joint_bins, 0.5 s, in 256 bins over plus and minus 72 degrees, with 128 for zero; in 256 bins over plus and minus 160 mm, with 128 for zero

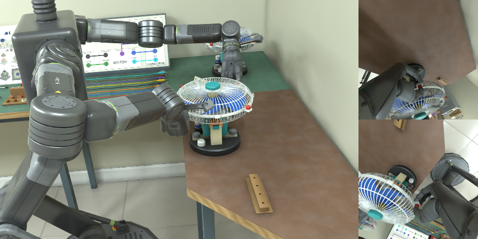R joints 56 93 -72 131 -68 38 -47, 346 -217 172, 38 92 -11, -5 -10 -99, 9, tips 14 34 122, 21 59 125, 5 59 124, -9 40 62, -21 39 56. L joints 78 2 -64 29 107 -87 94, 582 -68 172, -32 -94 -12, -4 -11 99, 10, tips 15 -33 123, 23 -58 125, 7 -58 125, -10 -40 63, -21 -39 57. Torso joints 314. Camera 110 -1194 688, 19 86 -47, 96 -26 -7

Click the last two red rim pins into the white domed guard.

128 128 128 128 128 128 128 0 128 128 129 127 128 129 128 128 128 127 128 125 128 129 124 128 128 128 127 128 128 128 0 128 128 129 127 130 128 127 130 128 127 127 124 128 127 125 128
